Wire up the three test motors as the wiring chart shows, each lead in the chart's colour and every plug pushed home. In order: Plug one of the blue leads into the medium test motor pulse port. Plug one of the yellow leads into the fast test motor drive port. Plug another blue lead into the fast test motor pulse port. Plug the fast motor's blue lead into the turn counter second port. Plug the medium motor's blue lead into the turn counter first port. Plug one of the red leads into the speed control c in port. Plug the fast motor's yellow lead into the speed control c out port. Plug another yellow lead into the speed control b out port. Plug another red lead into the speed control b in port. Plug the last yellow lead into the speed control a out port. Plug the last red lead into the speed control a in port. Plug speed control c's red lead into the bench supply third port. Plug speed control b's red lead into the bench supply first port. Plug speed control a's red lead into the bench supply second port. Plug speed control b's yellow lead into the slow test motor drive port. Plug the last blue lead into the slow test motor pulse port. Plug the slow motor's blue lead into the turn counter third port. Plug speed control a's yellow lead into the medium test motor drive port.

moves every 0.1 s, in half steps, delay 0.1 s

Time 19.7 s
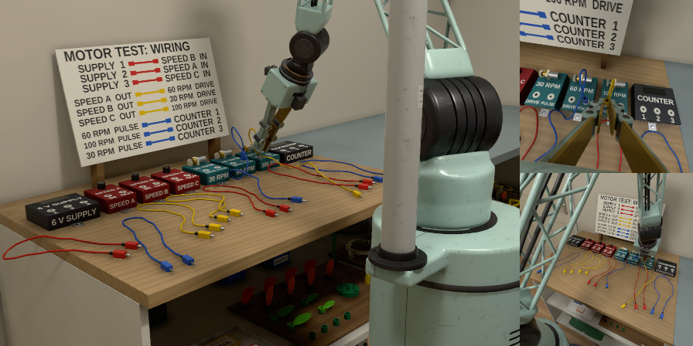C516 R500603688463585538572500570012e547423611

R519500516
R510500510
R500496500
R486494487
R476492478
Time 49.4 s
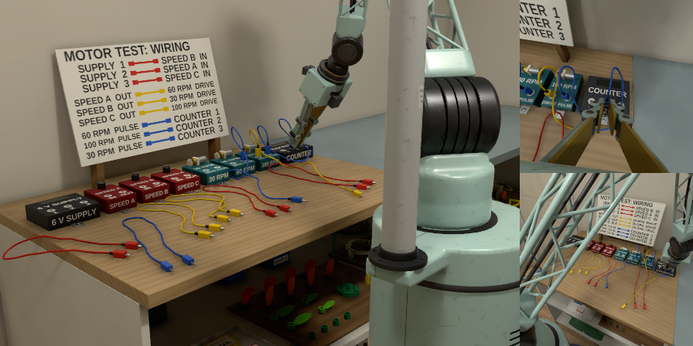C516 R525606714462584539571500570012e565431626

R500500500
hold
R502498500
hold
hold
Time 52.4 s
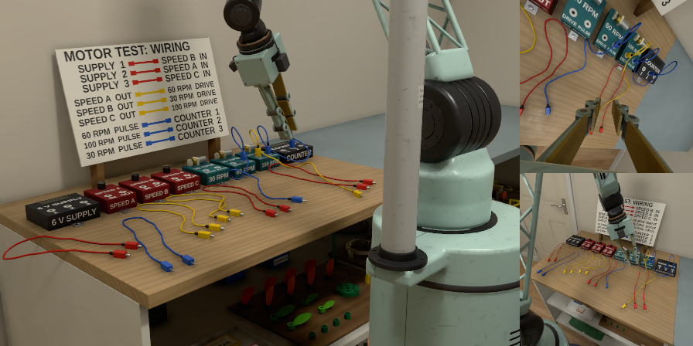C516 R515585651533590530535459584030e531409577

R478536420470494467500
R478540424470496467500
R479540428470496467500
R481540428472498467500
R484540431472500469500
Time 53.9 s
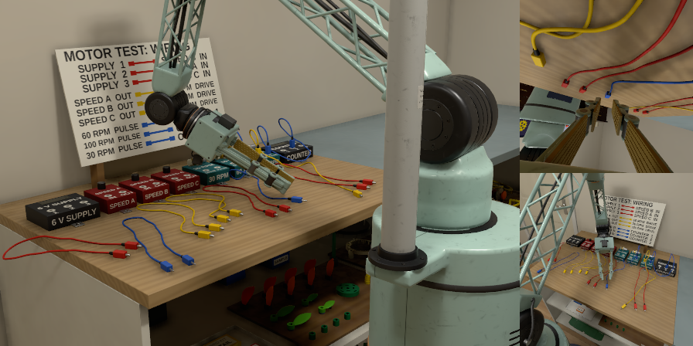C516 R510609616582553478526500597030e478457603

hold
R502500500
R506506499500504500500
R510514500500510500500
R516522501500516500500
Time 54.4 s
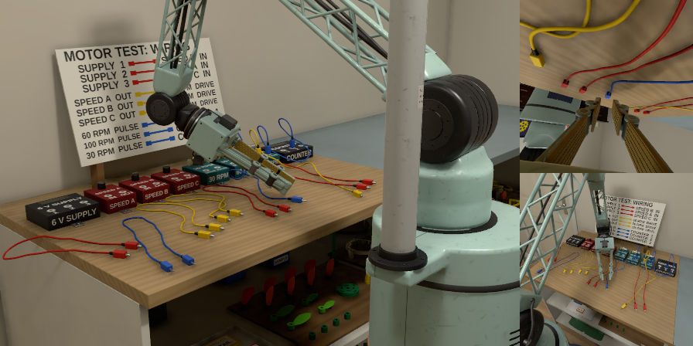C516 R511610616582553477528500596030e479457604

R520526500500518500500
R518524500500518502500
R512518501500514502500
R506508501
hold
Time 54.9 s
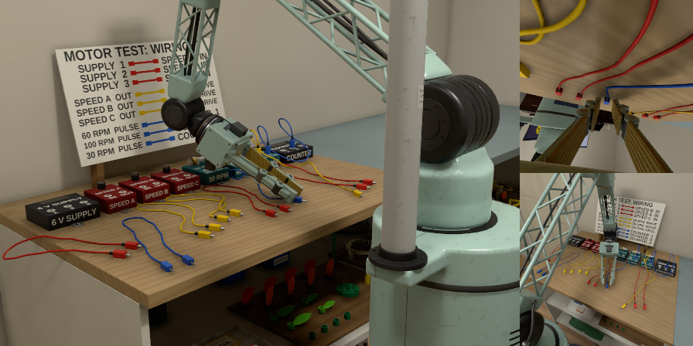C516 R515616616577553465541500591030e482462613

R500500500
hold
R500500500500500500470
hold
hold
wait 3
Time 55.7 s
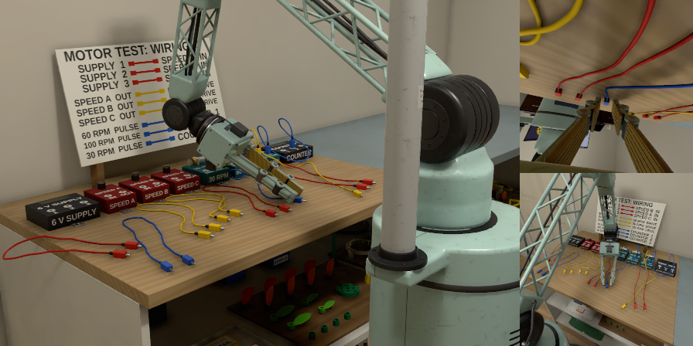C516 R515616616577553465541500591029e483462614

hold
hold
hold
hold
R499492504505498503500
R500480508511496506500
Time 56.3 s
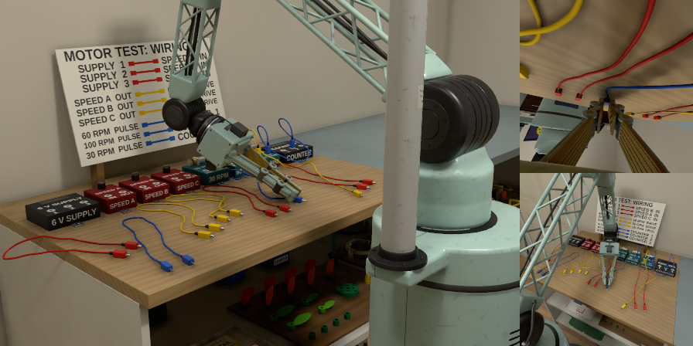C516 R515616616577553465541500591012e483462614

R501460513518492512500
R502446519525490518500
R501436525528490520500
R502438531530490523500
R502446539530492523500
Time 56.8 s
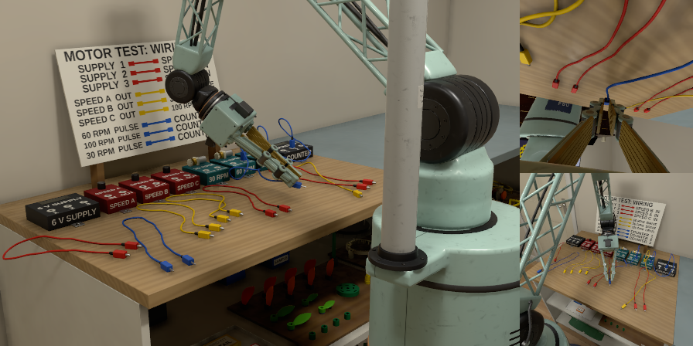C516 R516605620572567480536489593012e493442601

R504454548530494523500
R504462556529496525500
R505466562529498525500
R504468566529500527500
R504468566529500529500
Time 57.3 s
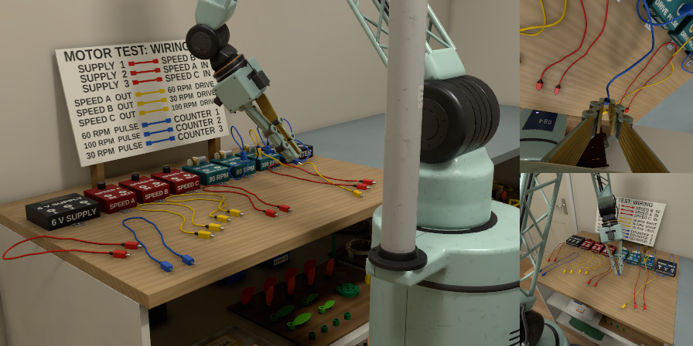C516 R516593633555584503537473589012e513422588

R505468571529500529500
R507468573531500529500
R506472579529502529500
R507474581526504530500
R507480590526504532500
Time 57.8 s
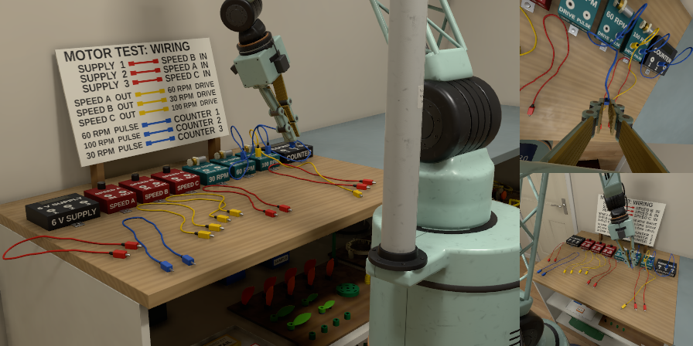C516 R518585652532592523547464581012e532410581

R508482594525504534500
R508484596523504534500
R508484598521504535500
R509482602519504535500
R511486603517504536500
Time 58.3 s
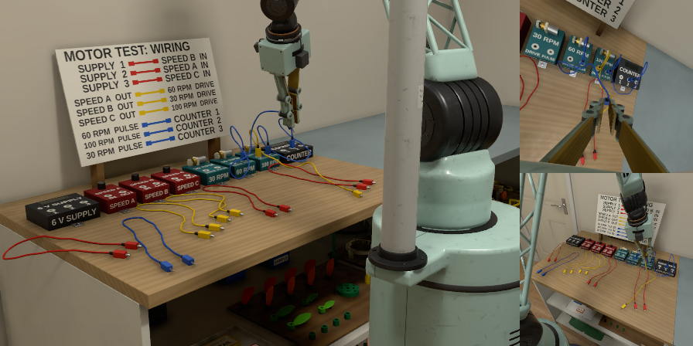C516 R519581676506592539561466572012e547407583

R508502598513504535500
R507518591509502535500
R503538582501500533500
R497558571495498534500
R491568551491498531500
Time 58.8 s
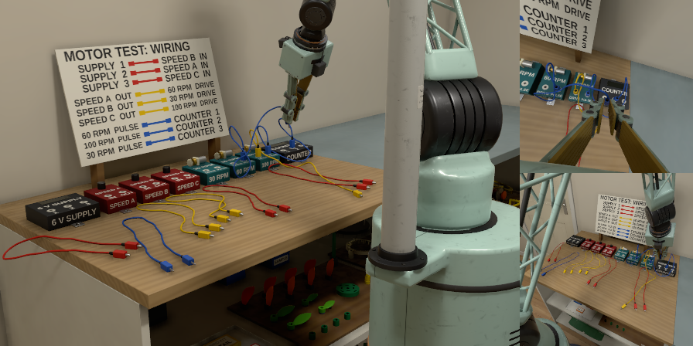C516 R520585699480587545571481568012e556413599

R491568531491498525500
R495550515495498515500
R498536508496498507500
R500518502
hold
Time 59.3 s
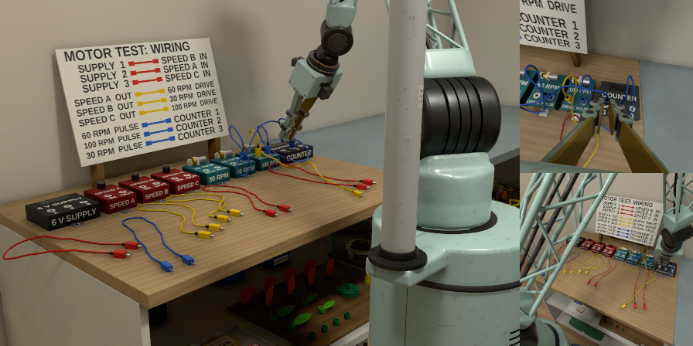C516 R518599706463585538571500570012e561425618

hold
hold
R500506498
R500510498
R500518500
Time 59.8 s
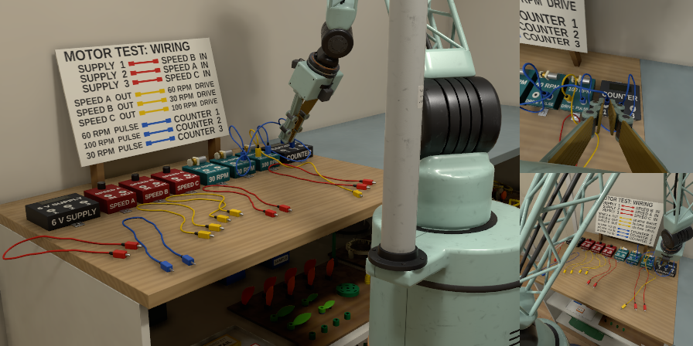C516 R519601706463585538571500570012e560425619

R500526500
R500532502
R500532500
R500528500498502500500
hold
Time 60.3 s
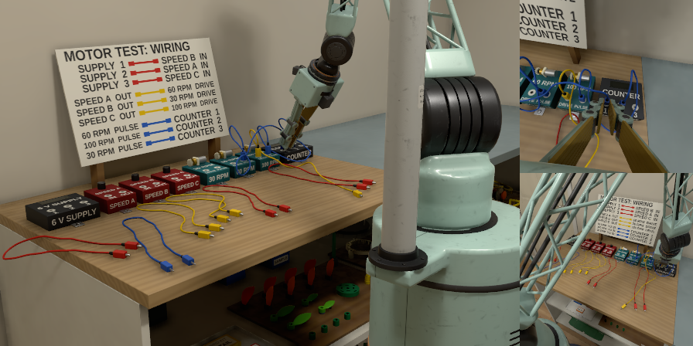C516 R519605706462584539571499570012e560428622

hold
R500508498
R500500498
hold
hold
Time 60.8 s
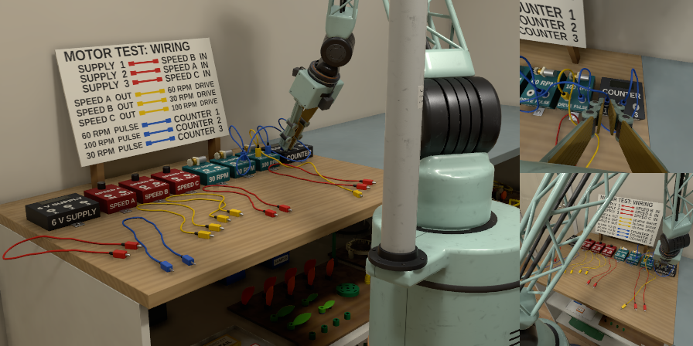C516 R518606706462584538572500570012e560429623

R502500498
hold
R502500498498498500518
R502500498500500498500
hold
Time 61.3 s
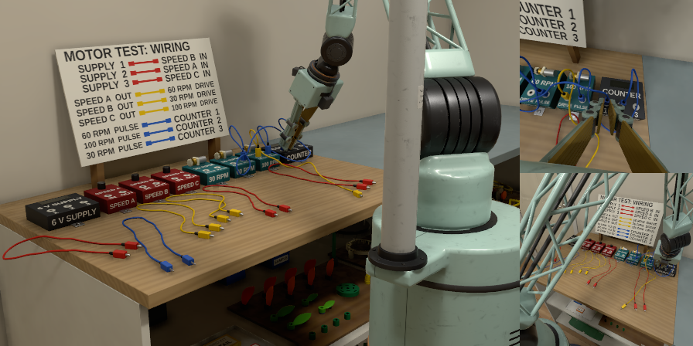C516 R518606706462585538571501570012e560429623

hold
hold
hold
R500498500
R503488497500500498500
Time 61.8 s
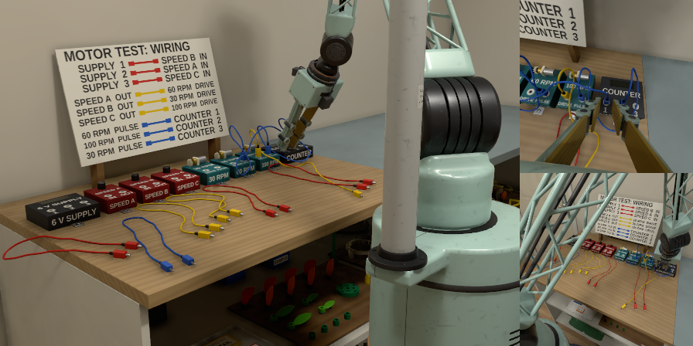C516 R519606706463585538572500570030e560428622

R508472490503500495500
R516450481507500487500
R522434472509500479500
R523428462508500473500
R523434458505498468500
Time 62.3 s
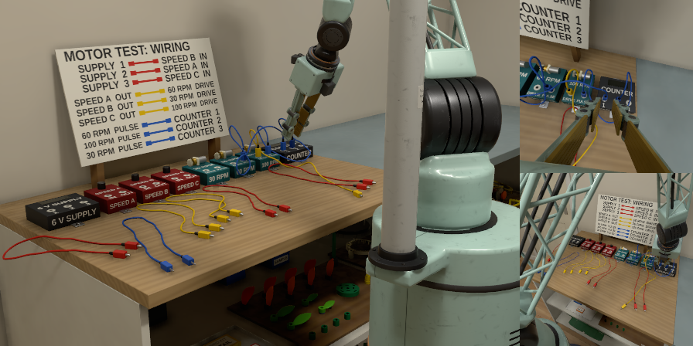C516 R523594702472586542571489570030e560420612

R523454452502498464500
R523472448498498461500
R525496440492496461500
R528512435488496463500
R529522433484496462500
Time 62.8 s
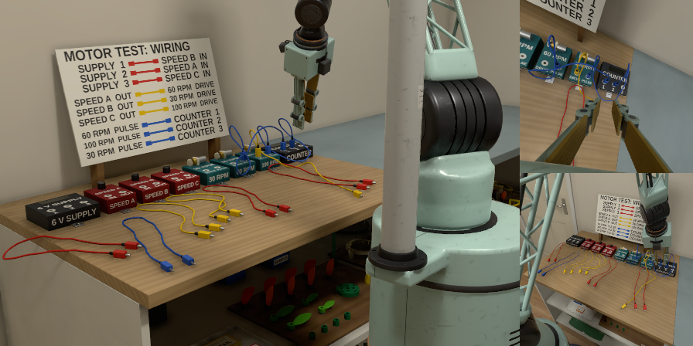C516 R529585689498591542562468572030e554410593

R526524434484498462500
R526522434481498463500
R526522436479498465500
R528522438477498466500
R527522442475498466500
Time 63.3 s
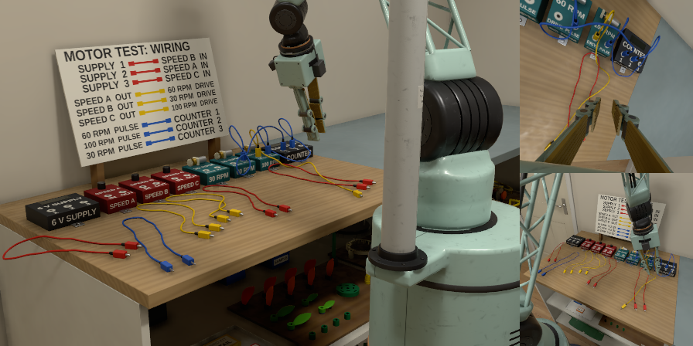C516 R537590672525592529548462579030e545412591

R524522444475498466500
R522522443472498467500
R524520446472500469500
R523520448472502469500
R523520448472502469500
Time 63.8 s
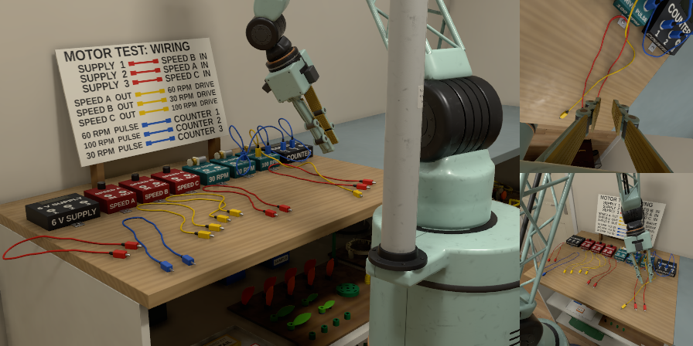C516 R543595658549586511537468588030e533418598

R521520451471502471500
R521520451469502473500
R520522455469504473500
R521526461469506473500
R521532470469508475500
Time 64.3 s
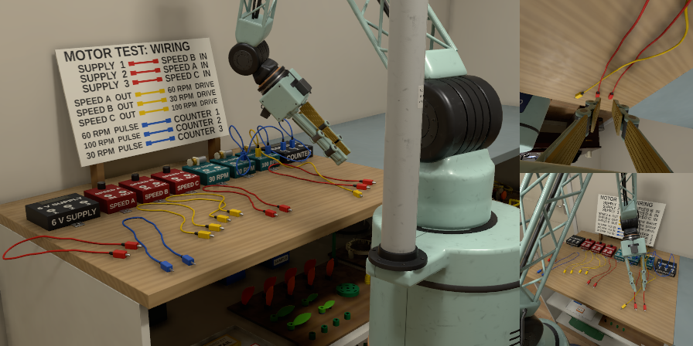C516 R549600645569572490532483593030e521431610

R521536480470510477500
R519538488472510480500
R514532493479508485500
R509520496486506491500
R505508497
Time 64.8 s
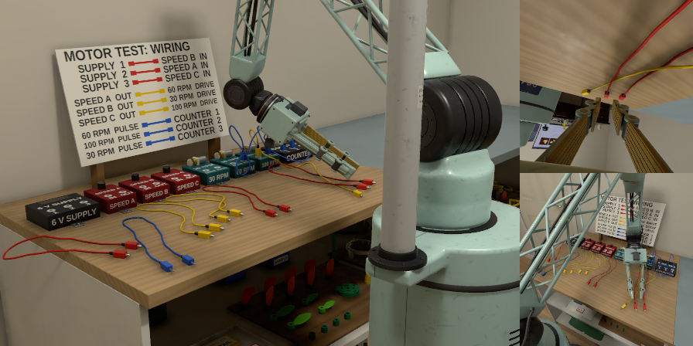C516 R554609641578554469537499593030e512452628

hold
R500500500500500500500
hold
R500500500
hold
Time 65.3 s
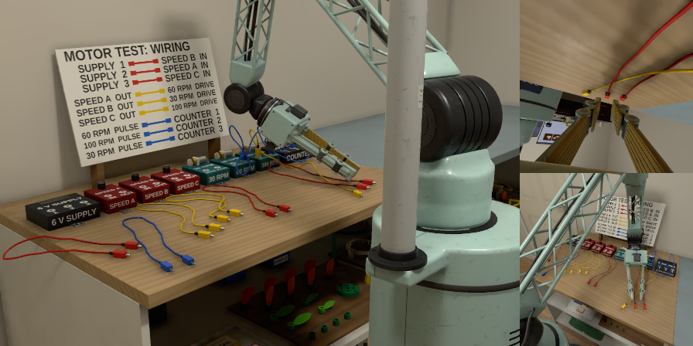C516 R554609641578553467538500592030e511455631

R504506499
R509514498
R515522495500502500500
R518526494
R516524493500502500500
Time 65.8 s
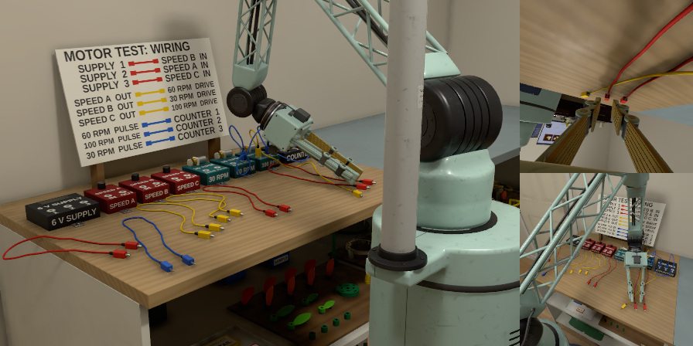C516 R556613640578553467539500592030e511457632

R511516494
hold
R502502498
hold
hold
R500500502500500500470
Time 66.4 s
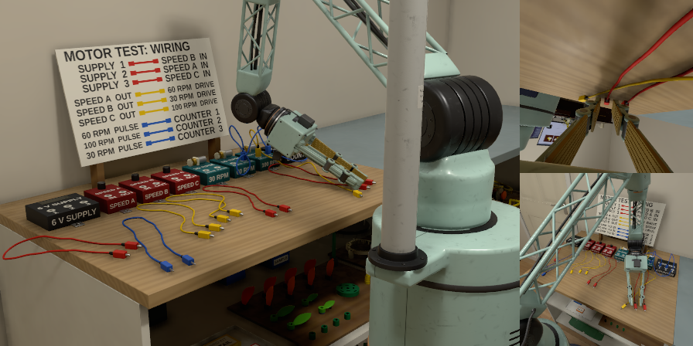C516 R558616639578553466539500592030e512459635

hold
R500500500
hold
hold
hold
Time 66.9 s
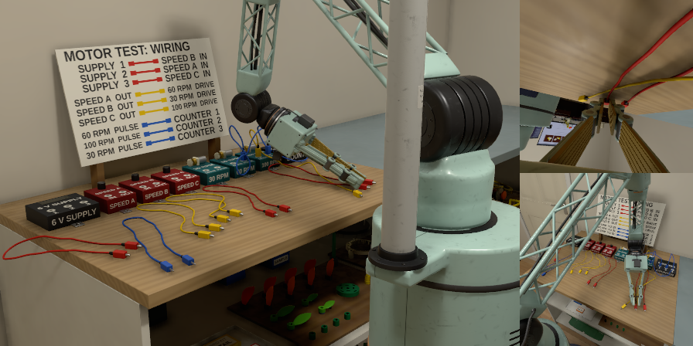C516 R558616639578553466539500592012e512459635

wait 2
R496492499503502505500
R492480500508504510500
R486464499515508517500
R482452500520510523500
R478442499523510525500
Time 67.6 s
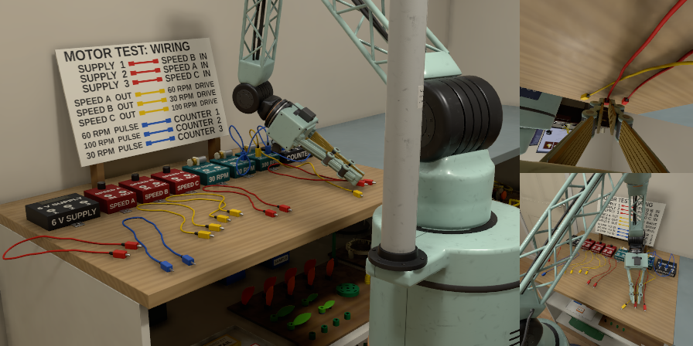C516 R557612639574559468542498591012e516452630

R473442500523510527500
R462448498522510529500
R447456499522508529500
R431466497522506529500
R421474497522504531500
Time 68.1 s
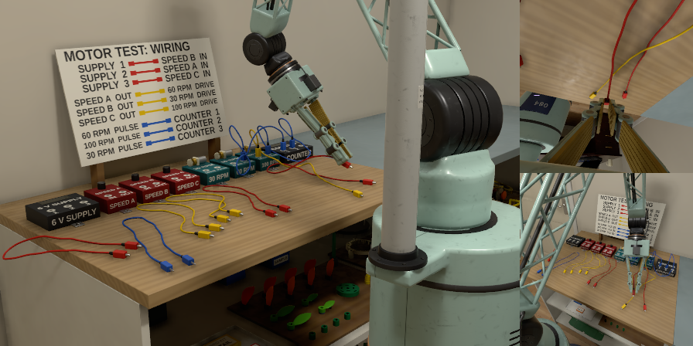C516 R548598639554581478550490586012e530426608

R415476496520504533500
R411476497519502535500
R407476496521502535500
R405474496521504535500
R403474494519504535500
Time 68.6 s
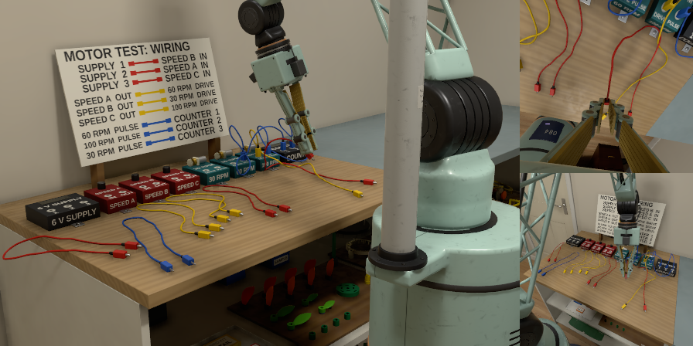C516 R525591638530595495555487583012e536412588

R401474495519502537500
R396476496519500537500
R395478496519500537500
R393480495517502534500
R391480493515502534500
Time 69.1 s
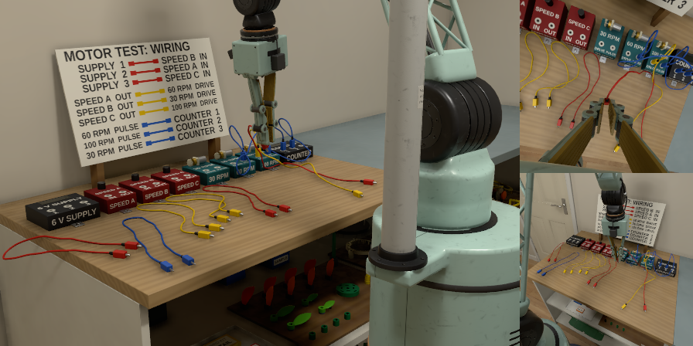C516 R499584636502599512560489579012e540405572

R389482493515500534500
R389484494516500532500
R391486493514500532500
R391494493514502530500
R397516492511502525500
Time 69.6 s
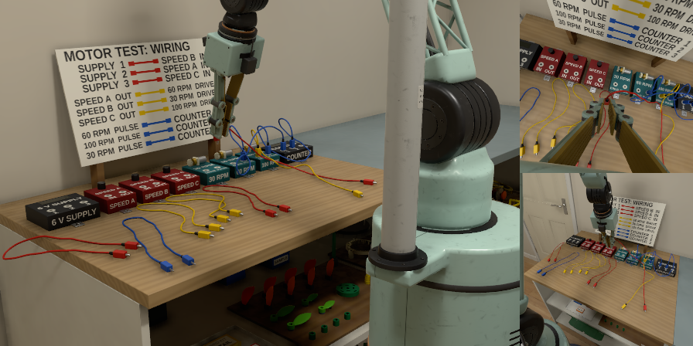C516 R471579635477594526564494577012e537403564

R404538492510504521500
R417562495509508516500
R434574500507510514500
R458576507504508509500
R478570508503506507500
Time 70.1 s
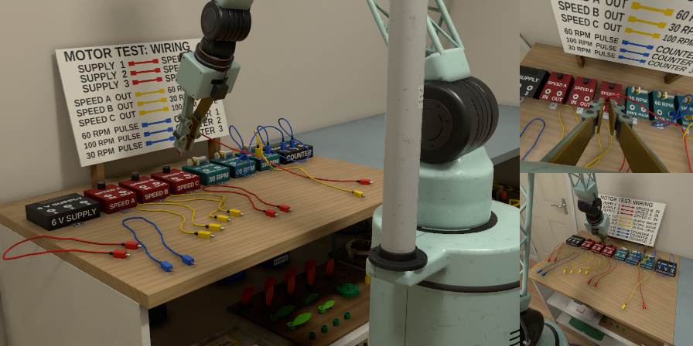C516 R449590635464586536569499572012e520411571

R493550505502504502500
R498534502500502500500
R500516498
hold
hold
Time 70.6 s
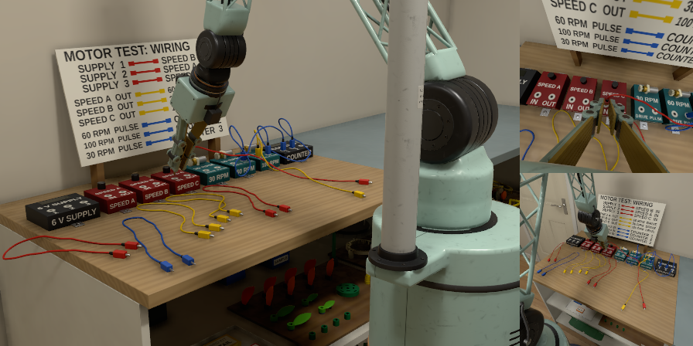C516 R446601636463585538571500570012e509419578

hold
R500506500
R500512502
R500520502
R500522500
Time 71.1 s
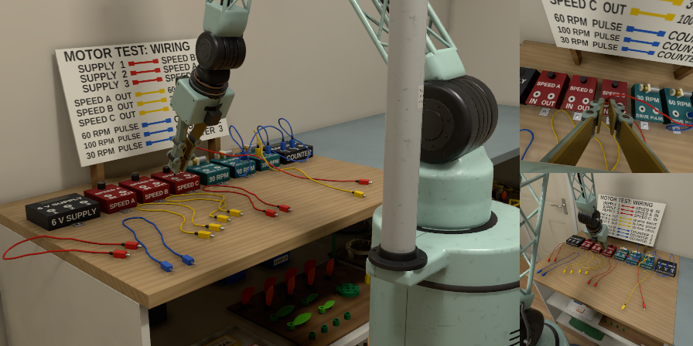C516 R446602636463585538571500570012e508419579

R500524500
R500526500
R500522500
R500518500
hold
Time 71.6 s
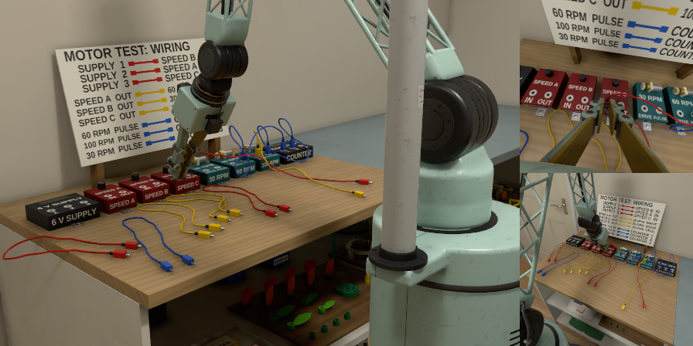C516 R446606636462584539571500570012e505422581

hold
R500508500
R500500500
hold
R502500498
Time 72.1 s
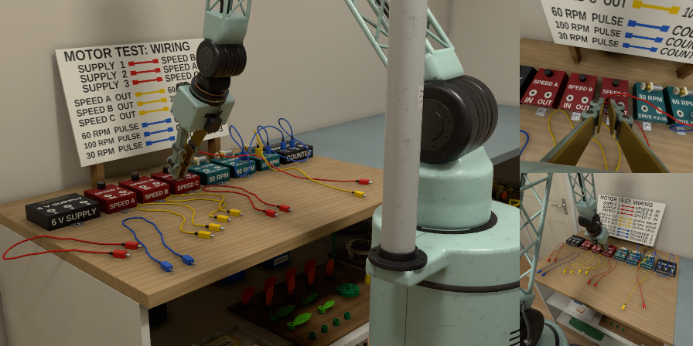C516 R446606636463585538571500570012e506422580

R502500498
hold
R500498500497502497518
hold
R502500498
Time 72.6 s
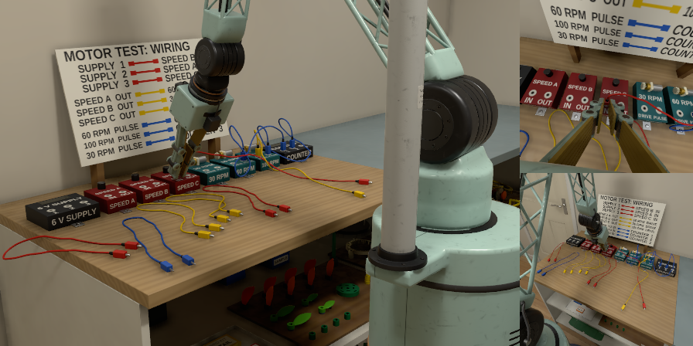C516 R446606636464585538572500570012e506422580

hold
hold
hold
R500498500
R503488497500498498500
R510472490498498498500
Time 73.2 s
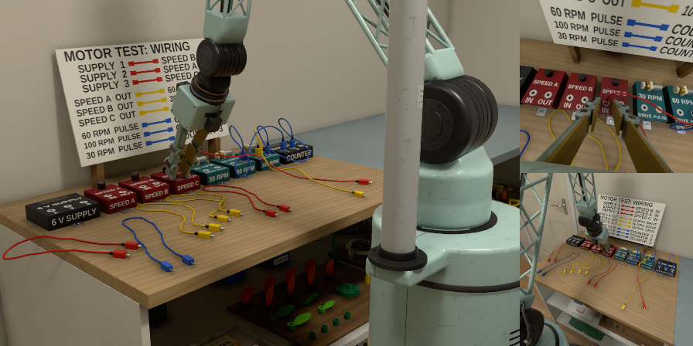C516 R446605636463585538572500570030e506421581

R520446484496498499500
R529424482494496499500
R538410484493496496500
R545410491491498492500
R560428497488500487500
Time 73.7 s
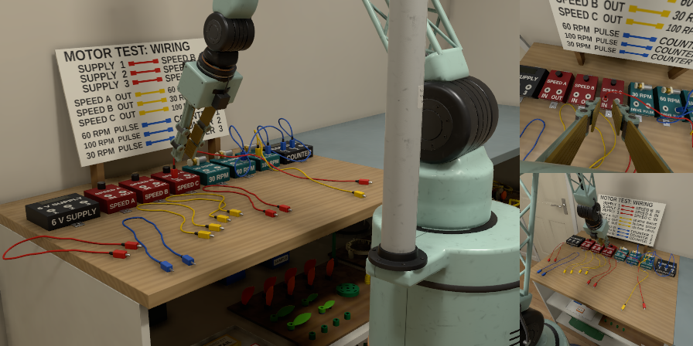C516 R452590632463587534570501572030e521410571

R576454500485502484500
R596486502482504480500
R610508503477506475500
R615522506475506472500
R616524502473508472500
